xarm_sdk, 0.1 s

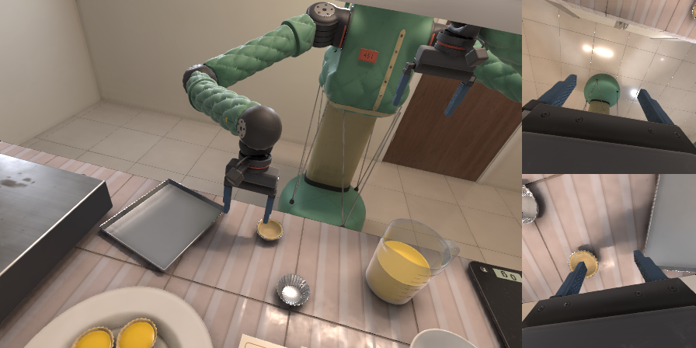R 886 -298 64, 17 0 -98, 0 -100 0, 85. L 640 44 304, 0 0 -100, 0 -100 0, 110. Camera 1336 -211 540, -78 -12 -62, -23 97 11
right.set_servo_cartesian([885.5, -298.5, 64.0, 180.0, -10.0, 0.1])
right.set_gripper_position(657)
left.set_servo_cartesian([639.9, 43.8, 304.2, -179.9, 0.1, 0.0])
left.set_gripper_position(850)

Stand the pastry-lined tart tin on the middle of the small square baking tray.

right.set_servo_cartesian([879.0, -267.3, 62.1, 180.0, -9.9, 0.1])
left.set_servo_cartesian([639.7, 43.7, 304.3, -179.9, 0.1, 0.1])
